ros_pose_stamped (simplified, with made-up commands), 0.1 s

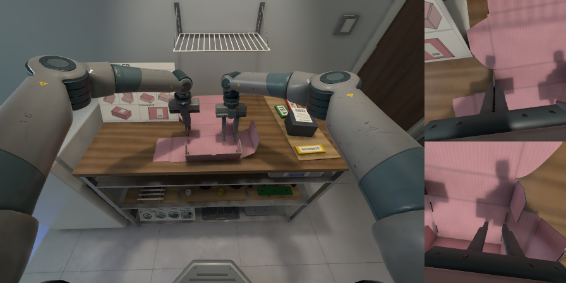R 681 -82 40, -24 -1 -97, 5 -100 0, 40. L 751 123 48, 14 2 -99, 6 -100 -1, 3. Base. Head 0 47. Camera 137 0 603, 68 0 -74, 0 -100 0
right_pose: {position: {x: 0.6810, y: -0.0817, z: 0.0397}, orientation: {x: 0.992, y: 0.025, z: -0.120, w: 0.003}}
right_gripper: {position: 0.0398}
left_pose: {position: {x: 0.7515, y: 0.1229, z: 0.0479}, orientation: {x: -0.997, y: -0.028, z: -0.070, w: 0.006}}
left_gripper: {position: 0.0025}
base: {forward: 0.0000, left: 0.0000, turn_left: 0.000}
head: {pan: 0.000, tilt: 0.820}

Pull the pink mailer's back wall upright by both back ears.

right_pose: {position: {x: 0.6963, y: -0.0924, z: 0.0987}, orientation: {x: 0.992, y: 0.026, z: -0.120, w: 0.003}}
left_pose: {position: {x: 0.7391, y: 0.1220, z: 0.0511}, orientation: {x: -0.984, y: -0.024, z: -0.177, w: 0.007}}
left_gripper: {position: 0.0002}
base: {forward: -0.0001, left: -0.0001, turn_left: 0.000}
